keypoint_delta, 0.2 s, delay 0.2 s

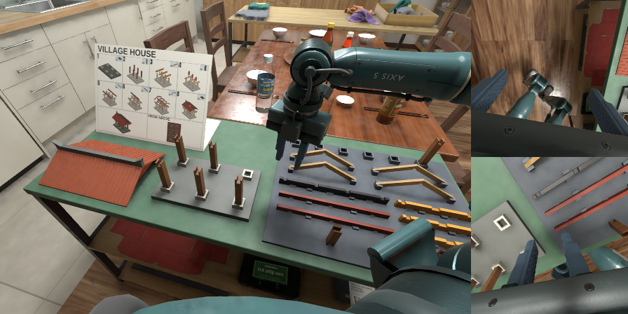R 120 344 366, -1 100 -1, 84 0 -54, 34. L -447 221 124, -1 100 0, 48 0 88, 110. Base. Head -26 43. Camera 499, 0 68 73, 100 0 0

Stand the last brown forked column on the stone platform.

R598504526513500513492499489 L500500500 B500500500
